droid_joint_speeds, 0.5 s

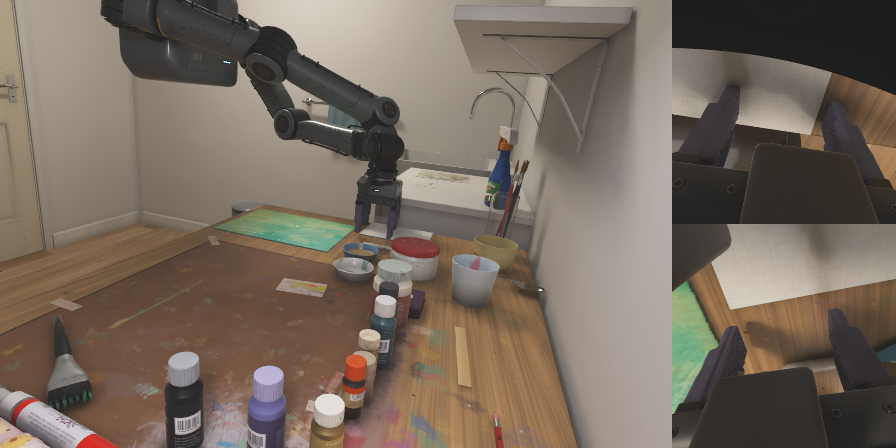R joints 78 -10 -128 27 -61 25 48, 615 -66 28, 0 0 -100, 100 -1 0, 72. L joints 36 -10 -15 54 -5 -90 -67, 602 59 15, 1 0 -100, -100 1 -1, 72. Torso joints 501. Base. Camera 835 -1044 332, -30 91 -29, 94 34 8

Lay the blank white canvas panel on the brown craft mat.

[0.00, 0.00, 0.00, -0.01, 0.00, 0.00, 0.00, 0.23, 0.01, 0.05, 0.08, 0.07, -0.04, -0.07, -0.05, 0.23, 0.000, 0.000, 0.000, 0.000]
